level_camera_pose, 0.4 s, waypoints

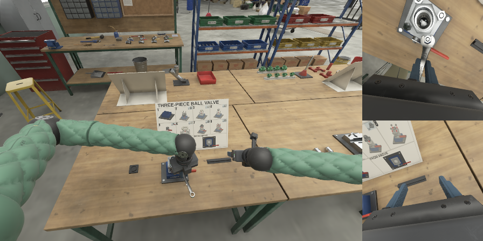R 280 629 443, 0 77 64, 100 0 0, 81. L 10 652 348, 0 100 0, 93 0 37, 13. Base. Head 0 42. Camera 765, 0 68 74, 100 0 0
R570657361500577564600500500081 L502663337500600500593500537013 B500500500 E500500

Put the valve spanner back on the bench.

L507662336500600499587500549000
